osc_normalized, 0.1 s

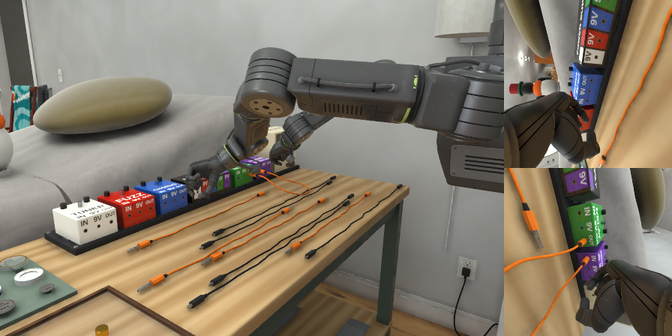R 638 -166 835, 4 -64 -77, 100 6 0, 7, tips 15 25 90, 15 54 92, 6 37 62, -8 34 55, -18 33 50. L 642 244 835, 0 64 -77, -100 0 0, 7, tips 14 -25 91, 15 -54 92, 6 -37 62, -8 -34 55, -18 -33 50. Base. Camera -11 858 1135, 59 -77 -25, -79 -61 -1

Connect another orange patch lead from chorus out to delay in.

[0.000, 0.000, 0.000, 0.000, 0.000, 0.000, 0.81, 0.000, 0.000, 0.000, 0.000, 0.000, 0.000, 0.000, 0.000, 0.000, 0.000, 0.000, 0.000, 0.000, 0.000, 0.000, 0.000, 0.000, 0.000, 0.000, 0.000, 0.000, 0.82, 0.000, 0.000, 0.000, 0.000, 0.000, 0.000, 0.000, 0.000, 0.000, 0.000, 0.000, 0.000, 0.000, 0.000, 0.000, 0.000, 0.169, 0.001]
